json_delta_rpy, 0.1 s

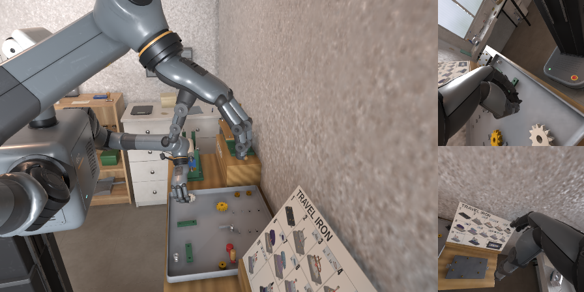R 412 -331 589, 0 0 -100, 91 -42 0, 96, tips 17 -13 122, 29 106 123, 6 107 125, -18 107 121. L 403 213 79, 22 -4 -98, 32 95 4, 22, tips 17 -27 124, 25 -65 125, 6 -65 125, -14 -61 121. Base. Camera 340 -730 775, 20 88 -44, 97 -22 1

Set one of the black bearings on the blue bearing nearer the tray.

{"left": {"position": {"x": 4.5, "y": 19.3, "z": 13.2}, "rotation": {"roll": 0.1, "pitch": 0.3, "yaw": 1.0}, "grip": 0.07, "index": {"index_x": 0.0, "index_y": -1.0, "index_z": 0.0}, "middle": {"middle_x": 0.0, "middle_y": -1.2, "middle_z": 0.2}}}
